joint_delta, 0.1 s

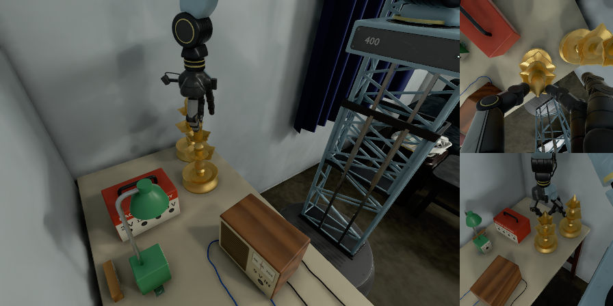R joints 30 51 -11 112 26 19 75, 525 -371 1039, 0 -1 -100, -72 -70 0, 28, tips 0 -24 176, 30 95 177, 0 27 178, -30 96 176. Torso joints 815. Camera 862 206 1415, -51 -61 -61, -78 62 4

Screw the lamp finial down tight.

R484450479526492528505507t500493500i500507496m500505500r500507496
